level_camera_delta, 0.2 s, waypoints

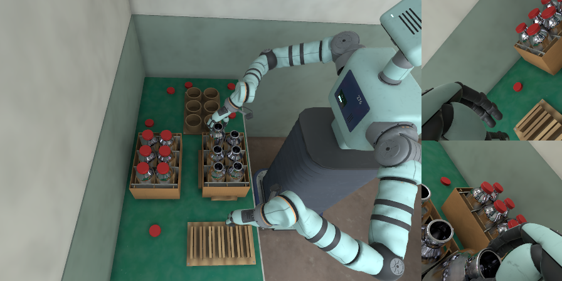R 81 840 605, 1 100 -1, -96 0 -29, 33, tips 15 16 104, 20 62 105, 5 61 105. L 132 775 194, 0 100 -1, 100 0 3, 16, tips 12 -26 105, 20 -54 105, 5 -54 106. Base. Camera 1086, 5 84 54, 100 -6 0

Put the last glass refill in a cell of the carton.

R500529500500500500485t502540482i497477492m499481492 L500500500500500500499t500500500i500500500m500500500 B500500500
